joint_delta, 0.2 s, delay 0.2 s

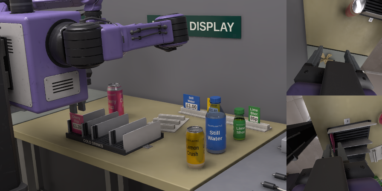R joints 91 11 82 130 -63 -100 57, 225 34 105, 0 0 -100, 100 5 0, 24. L joints 119 55 71 105 -37 -111 -3, 490 247 243, 1 0 -100, -100 -7 -1, 73. Torso joints 787. Base. Camera -572 -1102 494, 67 70 -25, 71 -71 -6

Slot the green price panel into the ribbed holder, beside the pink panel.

R516679545524567451368500 L504500501498506495501500 T496
